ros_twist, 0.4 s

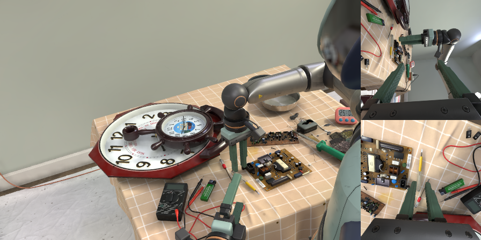R 384 -316 582, 0 0 -100, 56 83 0, 20. L 324 -133 662, 9 -100 0, 1 0 100, 80. Camera 115 408 1247, 44 -72 -53, -89 -44 -14

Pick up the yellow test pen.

right_twist: {linear: {x: -0.003, y: -0.004, z: -0.020}, angular: {x: 0.00, y: 0.00, z: -0.02}}
right_gripper: {position: 0.020}
left_twist: {linear: {x: -0.001, y: 0.000, z: -0.002}, angular: {x: 0.00, y: -0.02, z: 0.00}}
left_gripper: {position: 0.080}
